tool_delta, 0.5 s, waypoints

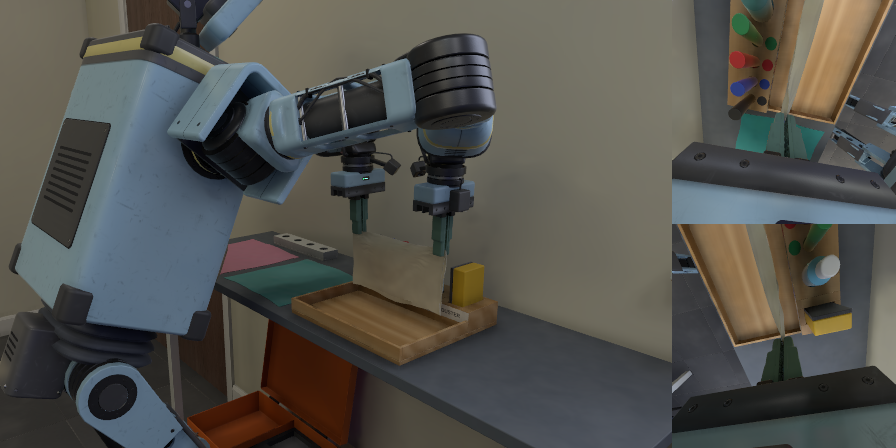R 189 282 1006, -2 100 3, 77 0 64, 3. L 48 284 1178, 3 100 -1, -77 1 -63, 3. Base. Camera 452, 0 23 97, 100 0 0

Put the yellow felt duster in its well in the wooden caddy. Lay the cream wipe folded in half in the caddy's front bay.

R499503534500500500503 L499499534500500500503 B500500500
